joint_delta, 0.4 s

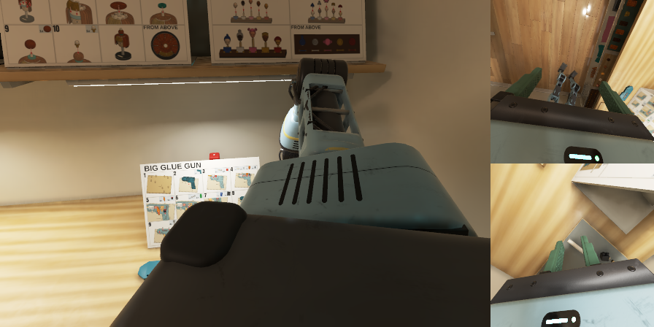R joints -10 115 -63 87 3 36 20, 129 -685 95, 3 18 -98, 98 -19 0, 33. L joints 110 44 -69 97 -81 115 -100, 456 252 429, 0 -1 -100, 41 -91 1, 110. Torso joints 496. Base. Head -70 34. Camera 72 -84 660, 28 -78 -55, -94 -34 0

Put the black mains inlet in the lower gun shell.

R294409752242415601717500 L500500500501500500500500 B500500500 E500500
